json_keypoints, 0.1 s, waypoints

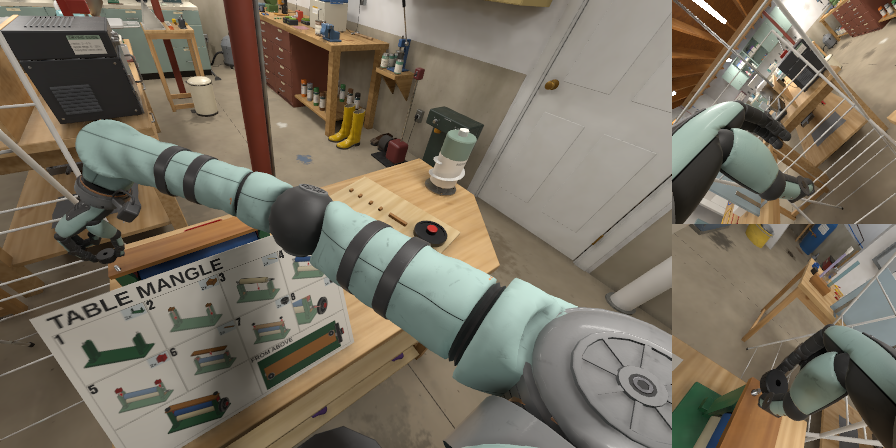R 583 129 215, -1 -1 -100, 15 99 -1, 15, tips 13 19 104, 13 55 106, 6 37 56. L 496 398 361, 39 0 -92, -92 0 -39, 46, tips 12 -10 105, 17 -69 106, 3 -69 105. Base. Head -31 37. Camera 141 -43 599, 59 -42 -69, -52 -85 8
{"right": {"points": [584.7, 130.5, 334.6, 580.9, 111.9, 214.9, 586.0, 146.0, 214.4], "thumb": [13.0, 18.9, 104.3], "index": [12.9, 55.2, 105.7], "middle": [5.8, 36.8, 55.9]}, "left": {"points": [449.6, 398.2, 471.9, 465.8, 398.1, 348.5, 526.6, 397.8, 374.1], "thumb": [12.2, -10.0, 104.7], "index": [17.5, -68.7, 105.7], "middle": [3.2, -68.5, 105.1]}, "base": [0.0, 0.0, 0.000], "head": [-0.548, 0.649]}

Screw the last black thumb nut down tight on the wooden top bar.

{"right": {"points": [588.1, 134.6, 318.3, 583.3, 121.5, 198.7, 586.2, 141.3, 198.1], "thumb": [13.7, 24.3, 103.4], "index": [13.5, 49.6, 104.6], "middle": [5.8, 36.9, 56.1]}, "left": {"points": [449.2, 397.8, 472.1, 464.9, 397.6, 348.5, 526.6, 397.7, 374.5], "thumb": [12.3, -9.9, 104.7], "index": [17.4, -69.3, 105.6]}, "base": [0.0, 0.1, 0.000], "head": [-0.547, 0.649]}
